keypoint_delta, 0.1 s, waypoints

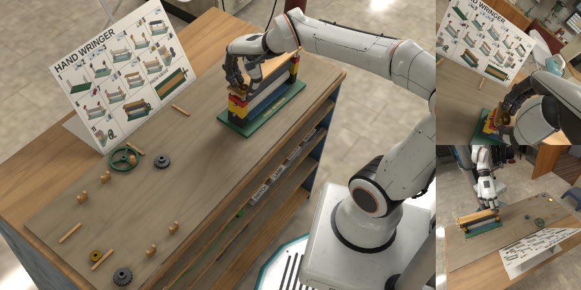R 79 976 998, 1 100 -1, -62 2 78, 32, tips 21 40 176, 34 93 178, 9 93 178, -14 57 93, -31 55 84. Camera 1172, 1 78 63, 100 -1 0

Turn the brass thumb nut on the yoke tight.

R502499499503502515491500489t501500500i500499500m500500500r500500500l500500501
